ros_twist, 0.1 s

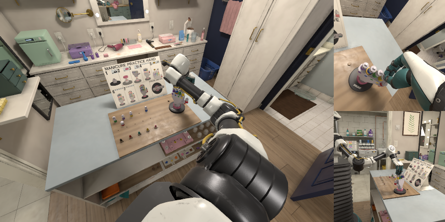R 404 -616 207, -2 3 -100, 14 -99 -3, 0, tips 15 41 123, 21 53 125, 4 58 126, -13 51 122, -28 52 109. Base. Head -48 46. Camera 55 -66 677, 45 -51 -73, -74 -67 1

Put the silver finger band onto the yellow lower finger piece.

twist: {linear: {x: 0.001, y: 0.000, z: 0.025}, angular: {x: 0.00, y: 0.00, z: 0.00}}
gripper: {position: 0.004}
thumb: {thumb_x: 0.000, thumb_y: -0.029, thumb_z: 0.001}
index: {index_x: -0.002, index_y: 0.020, index_z: 0.001}
middle: {middle_x: -0.004, middle_y: 0.026, middle_z: 0.002}
ring: {ring_x: 0.000, ring_y: 0.034, ring_z: 0.000}
little: {little_x: -0.001, little_y: 0.034, little_z: 0.000}
cmd_vel: {linear: {x: 0.000, y: 0.000}, angular: {z: 0.00}}
head: {pan: 0.00, tilt: 0.00}
